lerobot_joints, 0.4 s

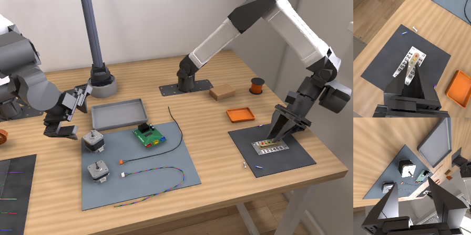R joints 31 8 105 54 56 -22, 293 -68 898, -12 58 -81, -81 41 42, 75. L joints -42 40 87 67 53 65, 416 444 834, 26 -57 -78, -92 -39 -3, 18. Camera 878 38 1362, -74 20 -64, 26 96 0
{"right_j1.pos": 30.6, "right_j2.pos": 8.3, "right_j3.pos": 104.7, "right_j4.pos": 53.7, "right_j5.pos": 56.0, "right_j6.pos": -22.1, "right_grip.pos": 100, "left_j1.pos": -42.4, "left_j2.pos": 39.8, "left_j3.pos": 86.6, "left_j4.pos": 67.3, "left_j5.pos": 53.5, "left_j6.pos": 65.2, "left_grip.pos": 25}

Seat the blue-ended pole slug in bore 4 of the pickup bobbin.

{"right_j1.pos": 30.6, "right_j2.pos": 8.3, "right_j3.pos": 104.7, "right_j4.pos": 53.7, "right_j5.pos": 56.0, "right_j6.pos": -22.1, "right_grip.pos": 100, "left_j1.pos": -37.5, "left_j2.pos": 32.5, "left_j3.pos": 87.6, "left_j4.pos": 63.4, "left_j5.pos": 63.8, "left_j6.pos": 64.3, "left_grip.pos": 25}
